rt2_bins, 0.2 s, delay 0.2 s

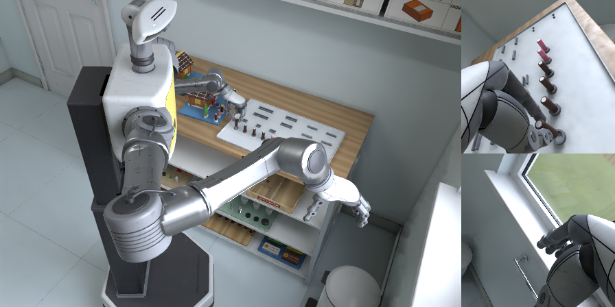R 543 -443 495, 0 0 -100, 100 0 0, 104, tips 9 -10 133, 25 112 135, 7 113 135, -11 113 131. L 373 458 60, 5 -2 -100, -96 28 -5, 2, tips 16 -36 134, 18 -60 135, 7 -47 73, -11 -44 64. Base. Camera 251 -1039 1265, 5 72 -69, 100 -3 4

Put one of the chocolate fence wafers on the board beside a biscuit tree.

0 128 128 128 128 128 128 0 128 128 128 128 128 128 128 128 128 128 128 128 128 128 128 128 128 128 254 128 128 128 128 128 128 128 127 126 128 127 127 128 128 128
